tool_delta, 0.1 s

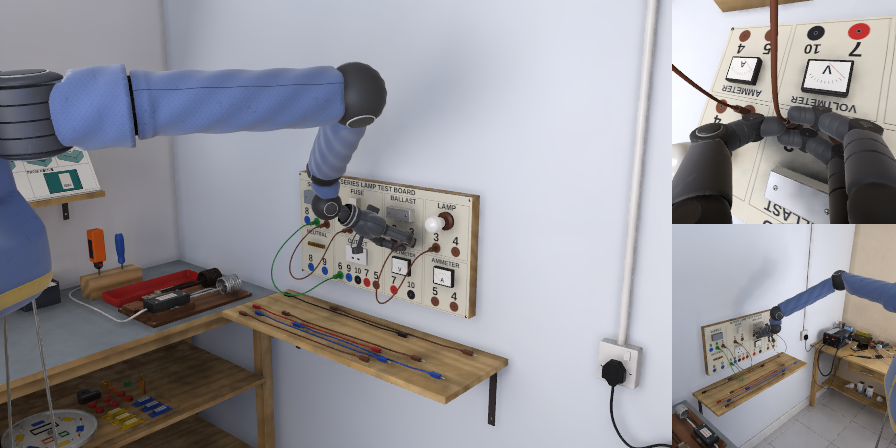R 188 494 1785, 82 48 31, -45 19 87, 0, tips 0 -10 156, 15 13 158, -15 3 156. Base. Camera 1577, 0 24 97, 100 1 0

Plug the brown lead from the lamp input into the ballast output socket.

R494505508500500500500t500513492i500488495m500493496
